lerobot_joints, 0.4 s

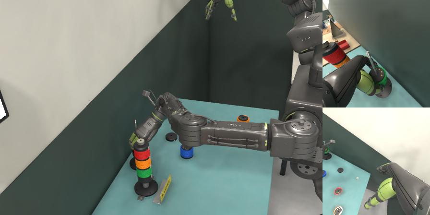R joints 155 47 -111 84 109 -92 34, 443 -278 1336, 0 0 -100, 100 0 0, 96, tips 15 -12 123, 21 106 124, 4 106 125, -13 107 122, -28 104 102. L joints 89 14 -102 68 51 -90 143, 658 144 920, 40 -8 -91, -21 -98 0, 50, tips 15 -13 124, 23 -78 125, 6 -78 125, -10 -43 56, -22 -42 51. Torso joints 402. Base. Camera 20 1106 1798, 40 -75 -53, -90 -44 -6
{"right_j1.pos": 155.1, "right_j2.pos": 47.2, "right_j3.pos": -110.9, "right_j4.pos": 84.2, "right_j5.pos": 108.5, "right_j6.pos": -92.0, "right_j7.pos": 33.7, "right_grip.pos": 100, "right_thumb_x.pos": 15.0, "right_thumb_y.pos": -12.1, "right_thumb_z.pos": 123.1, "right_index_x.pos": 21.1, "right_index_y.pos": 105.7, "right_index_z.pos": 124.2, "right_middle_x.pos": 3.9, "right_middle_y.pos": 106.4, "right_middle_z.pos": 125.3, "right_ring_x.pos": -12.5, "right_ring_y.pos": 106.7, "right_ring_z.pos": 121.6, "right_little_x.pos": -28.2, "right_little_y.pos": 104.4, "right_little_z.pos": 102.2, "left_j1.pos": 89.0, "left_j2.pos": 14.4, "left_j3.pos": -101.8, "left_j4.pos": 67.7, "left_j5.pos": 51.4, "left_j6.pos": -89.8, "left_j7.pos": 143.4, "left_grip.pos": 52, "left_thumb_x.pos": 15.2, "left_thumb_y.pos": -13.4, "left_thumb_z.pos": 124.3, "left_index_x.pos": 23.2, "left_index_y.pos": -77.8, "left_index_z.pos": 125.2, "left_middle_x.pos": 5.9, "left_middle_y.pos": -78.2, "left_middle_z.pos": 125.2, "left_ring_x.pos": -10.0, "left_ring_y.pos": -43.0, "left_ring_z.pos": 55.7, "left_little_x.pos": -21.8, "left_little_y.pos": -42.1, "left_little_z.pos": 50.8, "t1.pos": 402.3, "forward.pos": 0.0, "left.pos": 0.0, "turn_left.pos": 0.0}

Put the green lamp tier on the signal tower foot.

{"right_j1.pos": 155.1, "right_j2.pos": 47.1, "right_j3.pos": -110.9, "right_j4.pos": 84.0, "right_j5.pos": 108.6, "right_j6.pos": -92.1, "right_j7.pos": 33.6, "right_grip.pos": 100, "right_thumb_x.pos": 14.9, "right_thumb_y.pos": -12.0, "right_thumb_z.pos": 123.1, "right_index_x.pos": 21.1, "right_index_y.pos": 105.6, "right_index_z.pos": 124.3, "right_middle_x.pos": 3.9, "right_middle_y.pos": 106.3, "right_middle_z.pos": 125.3, "right_ring_x.pos": -12.6, "right_ring_y.pos": 106.7, "right_ring_z.pos": 121.6, "right_little_x.pos": -28.2, "right_little_y.pos": 104.3, "right_little_z.pos": 102.2, "left_j1.pos": 88.6, "left_j2.pos": 14.0, "left_j3.pos": -103.7, "left_j4.pos": 67.1, "left_j5.pos": 51.8, "left_j6.pos": -88.2, "left_j7.pos": 144.6, "left_grip.pos": 36, "left_thumb_x.pos": 17.4, "left_thumb_y.pos": -43.3, "left_thumb_z.pos": 118.0, "left_index_x.pos": 22.5, "left_index_y.pos": -63.7, "left_index_z.pos": 123.2, "left_middle_x.pos": 6.2, "left_middle_y.pos": -64.0, "left_middle_z.pos": 122.0, "left_ring_x.pos": -10.1, "left_ring_y.pos": -43.2, "left_ring_z.pos": 55.6, "left_little_x.pos": -21.1, "left_little_y.pos": -41.3, "left_little_z.pos": 51.6, "t1.pos": 401.5, "forward.pos": -0.2, "left.pos": -0.2, "turn_left.pos": 0.0}
